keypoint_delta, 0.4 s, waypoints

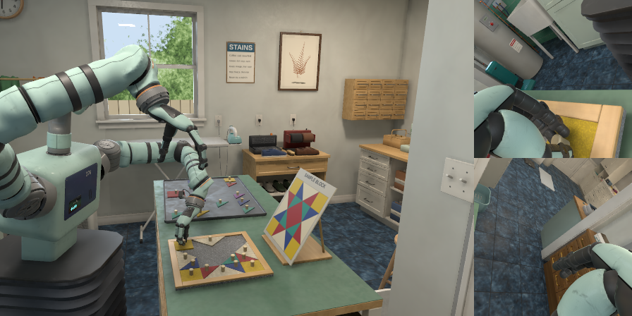R -108 160 654, 0 100 0, 91 0 -42, 81, tips 13 -10 103, 18 89 104, 3 90 105. L -172 529 1030, -4 100 -3, 34 4 94, 7, tips 12 -29 105, 20 -47 106, 6 -50 105. Base. Camera 1447, 0 23 97, 100 -1 0

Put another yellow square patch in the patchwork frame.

R500500500500500500500500500t500500500 L500497501504501513494499485t500509500i500489500m500491500 B500500500
